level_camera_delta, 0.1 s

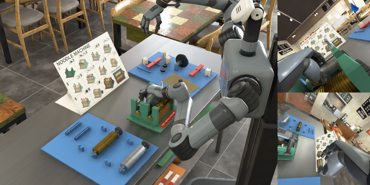R 69 828 1680, 0 100 1, -91 1 -42, 31, tips 17 23 123, 26 71 125, 6 71 125, -15 71 121. L 51 1088 1433, -36 91 22, 75 42 -51, 36, tips 17 -20 124, 26 -73 124, 6 -73 123, -15 -73 121. Base. Camera 1172, 0 59 81, 100 0 0

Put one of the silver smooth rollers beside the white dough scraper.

R500500500500500500501t500500500i500499500m500499500r500501500 L501502499500500500504t500502500i500498501m500498501r500500500 B500500500
